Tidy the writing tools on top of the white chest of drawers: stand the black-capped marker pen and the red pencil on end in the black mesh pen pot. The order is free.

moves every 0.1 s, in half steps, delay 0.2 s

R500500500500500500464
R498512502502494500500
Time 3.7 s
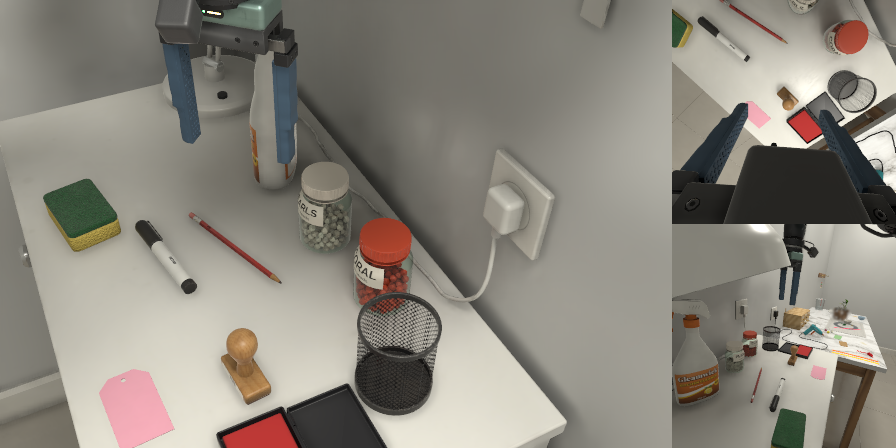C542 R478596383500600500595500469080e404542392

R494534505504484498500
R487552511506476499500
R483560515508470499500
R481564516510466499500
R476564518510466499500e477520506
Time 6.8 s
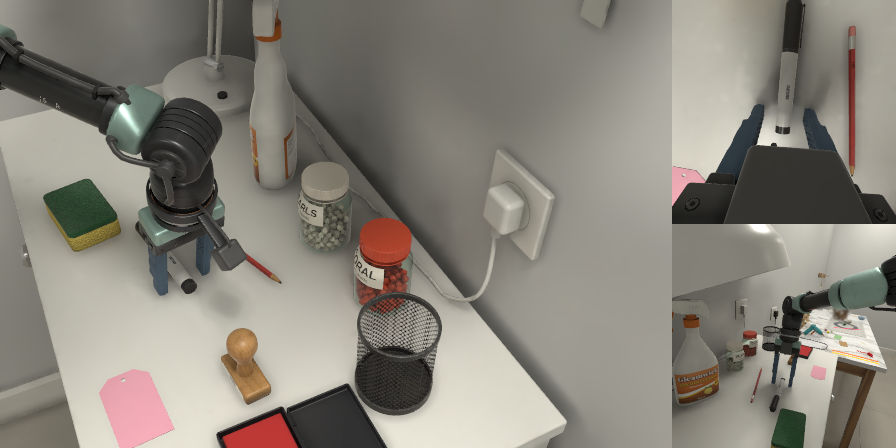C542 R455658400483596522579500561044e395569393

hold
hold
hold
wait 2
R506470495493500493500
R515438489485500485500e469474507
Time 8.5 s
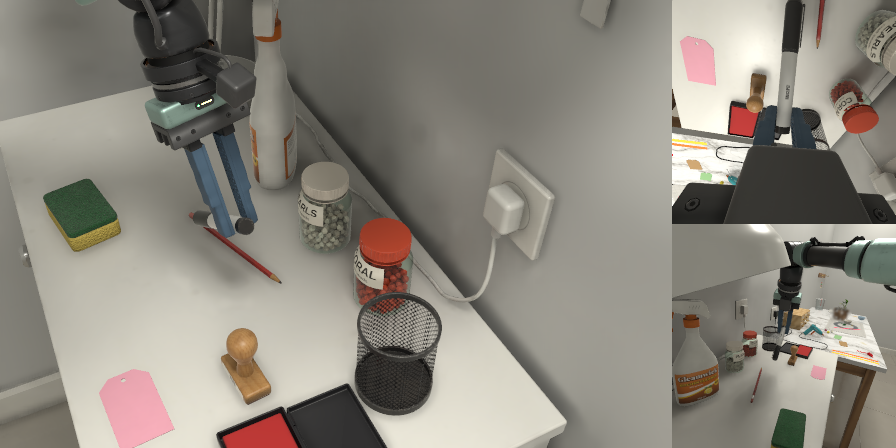C542 R478621384526594478577493563016e386565395

R551460464478502476500
R543468471482500480500
R525482484489500487500
R506496495
hold
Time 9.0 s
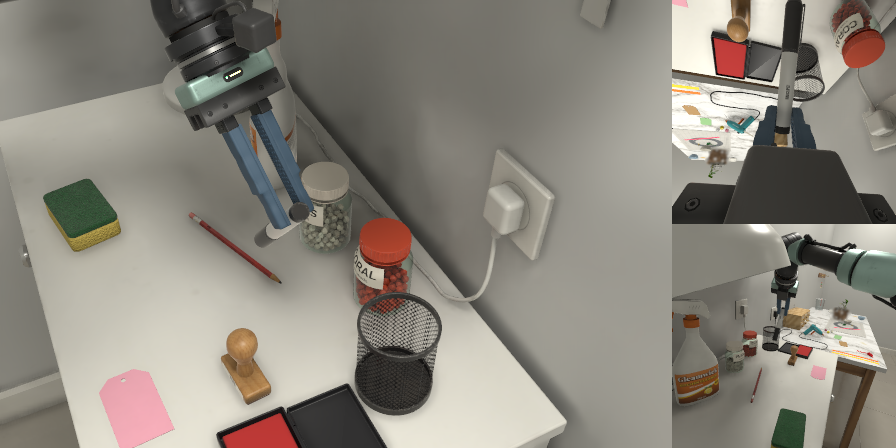C542 R492609374544580460576491564016e390572393

hold
R517490489493500493500
R534478477483502485500
R545470468480502478500
R551468464478502474500e519534488
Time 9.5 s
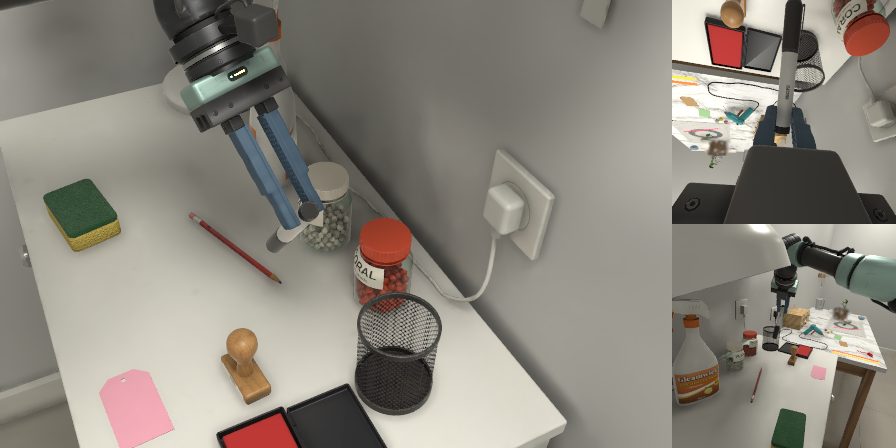C542 R495608372548576456576490565016e390574393

R553472464476502474500e521534486
R555476463474502474500
R553484464478502476500
R549496466482502478500
R536514475487502485500
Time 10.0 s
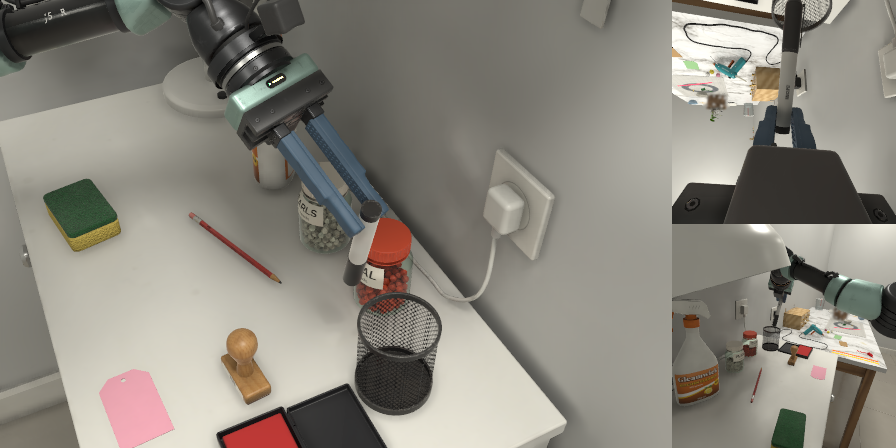C542 R509600362562551440574487565016e396583389

R519532486493502491500
R508548495
R502562500
R500570502e497526484
R500576502e497524484
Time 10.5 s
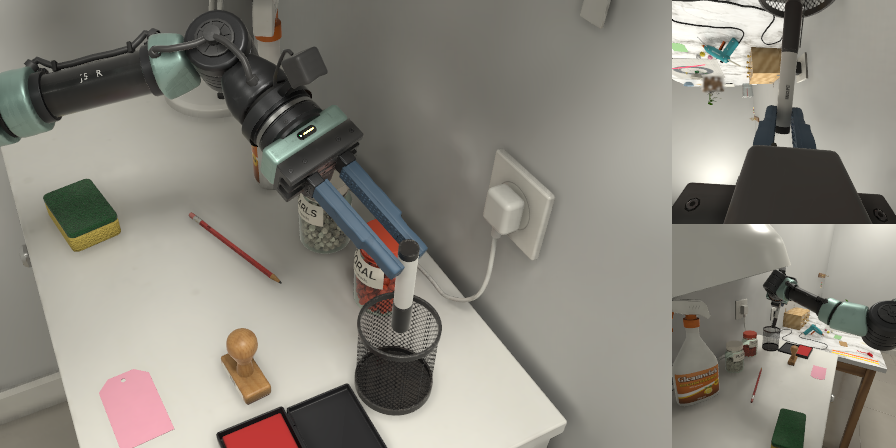C542 R516608358565539435574485565016e402593383

R500576502e502526482
R500566500e504524482
R500548500e503516486
R500532500e503508490
R500516500e500504496
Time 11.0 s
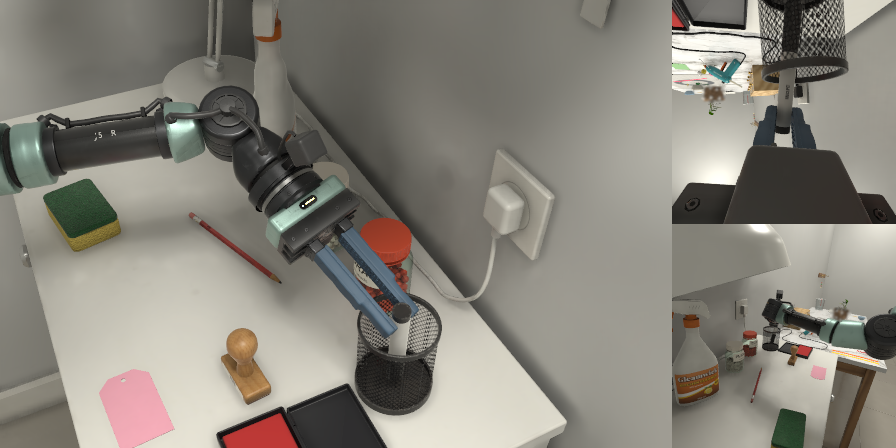C542 R516628358565539435574485565016e402601378

Re498502498
hold
hold
R500500500500500500518
hold
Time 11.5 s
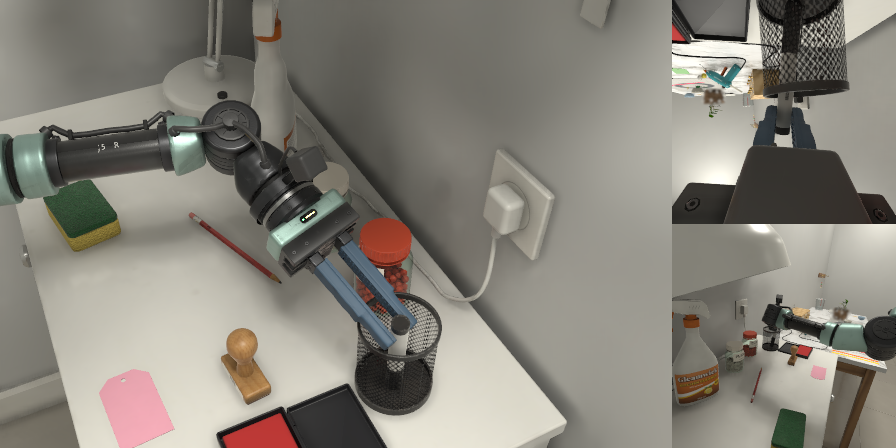C542 R516631358565539435574485565016e402602377

hold
hold
R498498502
R483486517504498504500
R465472535507496511500
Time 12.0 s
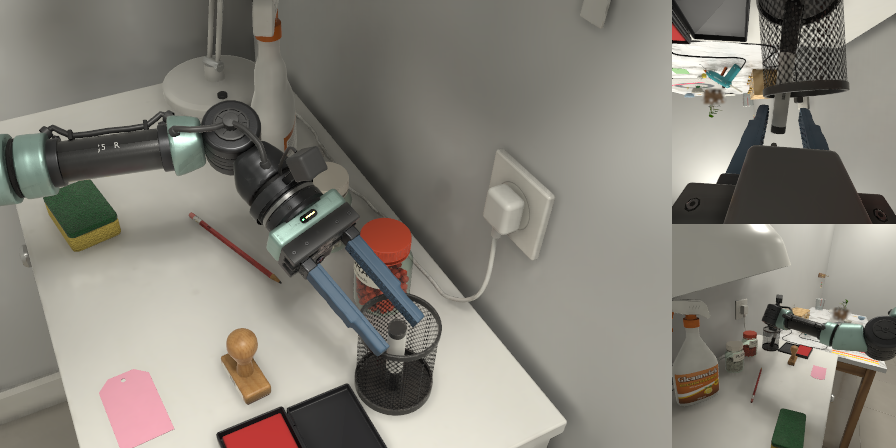C542 R516631358565539435574485565034e402602377

R449466554513494517500
R440466565518494524500e458444545
R436474573522494526500e460436543
R433484577522494526500e465440535
R431496576520494528500
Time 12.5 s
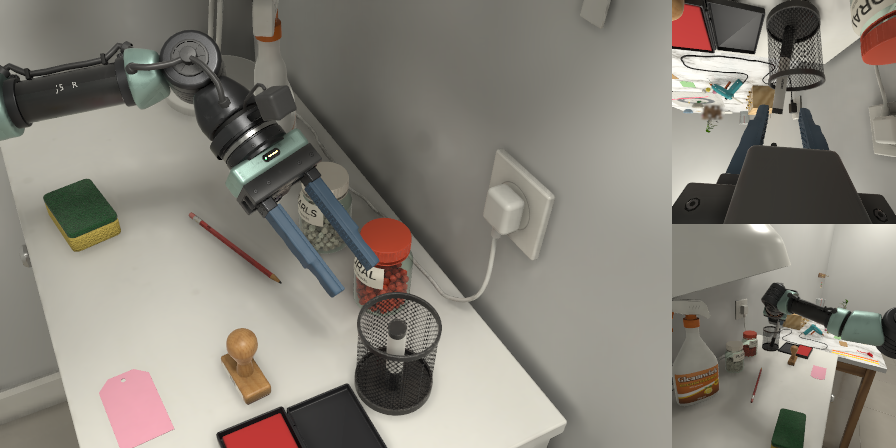C542 R504623371561556444573488568034e394594384

R433506579520494528500
R433516581522494528500
R433526581522494528500
R435534577520496528500e489462511
R437542575520496528500e493464509
